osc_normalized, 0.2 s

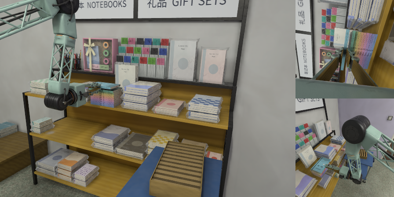R 652 583 308, 65 76 3, 2 2 -100, 12. Base. Camera 542 -752 590, 31 91 -26, 95 -31 4

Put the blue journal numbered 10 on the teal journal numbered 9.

[0.006, 0.003, -0.013, 0.000, 0.000, 0.000, 1.00, 0.000, 0.000, 0.000]
